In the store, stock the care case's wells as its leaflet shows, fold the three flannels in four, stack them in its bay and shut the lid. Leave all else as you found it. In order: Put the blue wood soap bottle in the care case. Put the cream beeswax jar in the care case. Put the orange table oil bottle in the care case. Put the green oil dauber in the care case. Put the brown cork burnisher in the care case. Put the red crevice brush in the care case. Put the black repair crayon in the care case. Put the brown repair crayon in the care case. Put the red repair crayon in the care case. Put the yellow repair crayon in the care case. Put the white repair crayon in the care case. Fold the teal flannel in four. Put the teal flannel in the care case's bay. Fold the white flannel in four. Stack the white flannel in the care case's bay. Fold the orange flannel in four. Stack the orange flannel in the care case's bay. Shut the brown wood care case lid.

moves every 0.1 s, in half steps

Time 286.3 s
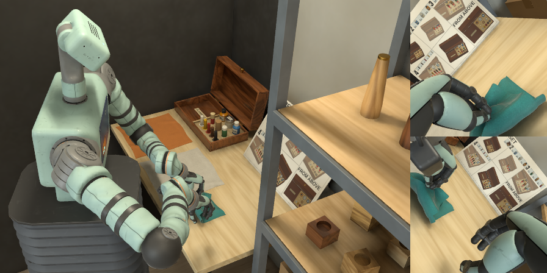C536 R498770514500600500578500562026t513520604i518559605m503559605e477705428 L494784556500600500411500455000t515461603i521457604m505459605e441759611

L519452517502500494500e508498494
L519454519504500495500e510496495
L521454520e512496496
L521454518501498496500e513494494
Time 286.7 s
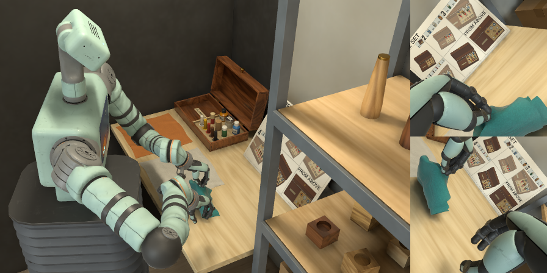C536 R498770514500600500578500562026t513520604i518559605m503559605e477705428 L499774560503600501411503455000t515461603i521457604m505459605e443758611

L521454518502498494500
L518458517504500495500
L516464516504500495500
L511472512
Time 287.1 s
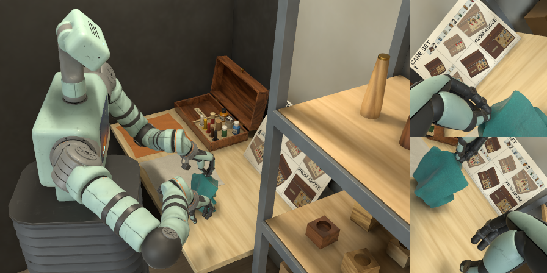C536 R498770514500600500578500562026t513520604i518559605m503559605e477705428 L504766564507600503411507455000t515461603i521457604m505459605e445757609

L508478509501500498500
hold
L499494502
hold
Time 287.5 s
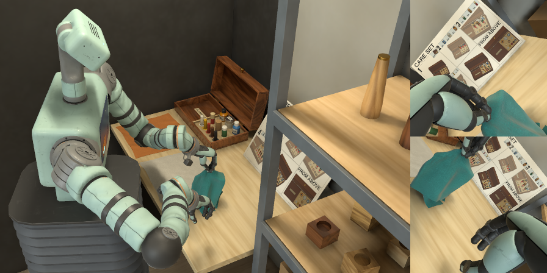C536 R498770514500600500578500562026t513520604i518559605m503559605e477705428 L505763565507600504411508455000t515461603i521457604m505459605e445757608

hold
hold
hold
hold
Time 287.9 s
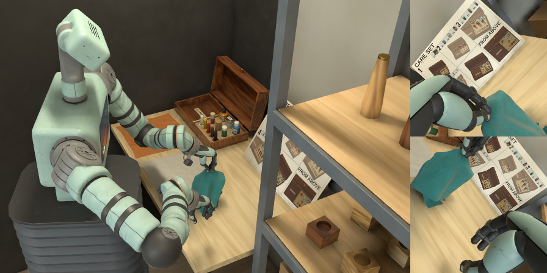C536 R498770514500600500578500562026t513520604i518559605m503559605e477705428 L505763565507600504411508455000t515461603i521457604m505459605e445757608

hold
hold
hold
hold
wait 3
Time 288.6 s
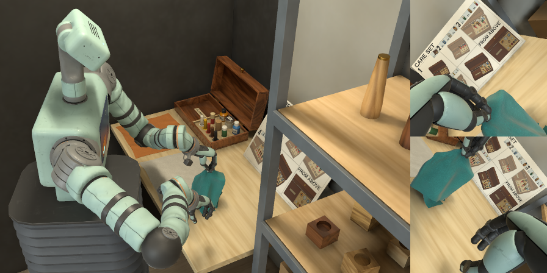C536 R498770514500600500578500562026t513520604i518559605m503559605e477705428 L505763565507600504411508455000t515461603i521457604m505459605e445757608

L504488501500508500500
L508478501499516502500
L513470500499522504500e531476526
L516464501499526504500e538470532
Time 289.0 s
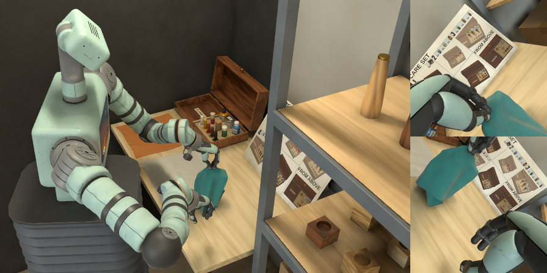C536 R498770514500600500578500562026t513520604i518559605m503559605e477705428 L507758565506600503406506467000t515461603i521457604m505459605e449754611

L518460502498530506500e538468532
L519460500498532506500e536466529
L517460499499532504500e534464531
L515460499499530504500e528464529
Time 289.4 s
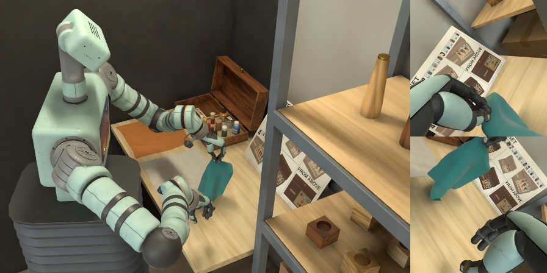C536 R498770514500600500578500562026t513520604i518559605m503559605e477705428 L512750565502600501401502490000t515461603i521457604m505459605e457747618

L513462498499530504500e526468524
L513464498499532502500
L513468498500532500500
L513468498500532500500
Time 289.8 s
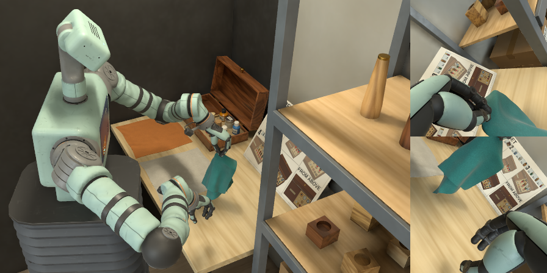C536 R498770514500600500578500562026t513520604i518559605m503559605e477705428 L515743564501600501401501514000t515461603i521457604m505459605e462741622

L511468498499532502500
L510468497498532499500
L510470497498532499500
L510470497500530500500
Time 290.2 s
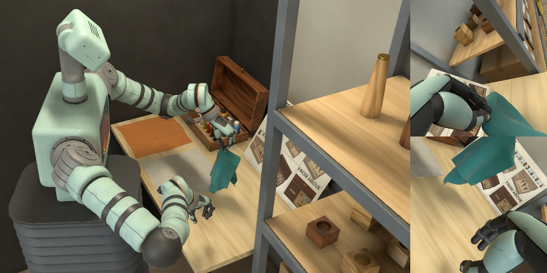C536 R498770514500600500578500562026t513520604i518559605m503559605e477705428 L518737563501600500408501538000t515461603i521457604m505459605e465736625

L507474498500528500500
L507478498500524500500
L505480498500518500500
L503484499500514500500
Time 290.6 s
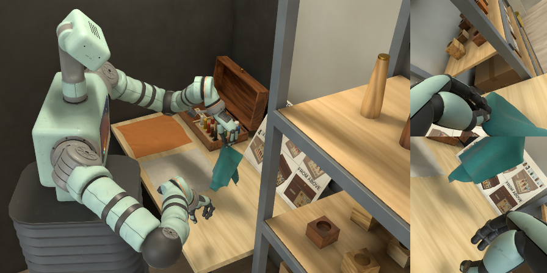C536 R498770514500600500578500562026t513520604i518559605m503559605e477705428 L520733563500600500415500553000t515461603i521457604m505459605e468733625

hold
hold
hold
hold
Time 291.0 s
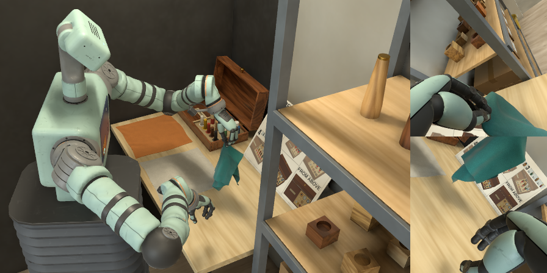C536 R498770514500600500578500562026t513520604i518559605m503559605e477705428 L520732563500600500416500555000t515461603i521457604m505459605e468732625

hold
hold
hold
hold
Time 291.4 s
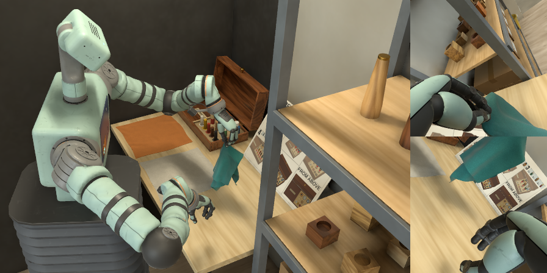C536 R498770514500600500578500562026t513520604i518559605m503559605e477705428 L520733563500600500416500555000t515461603i521457604m505459605e468732625

hold
hold
hold
hold
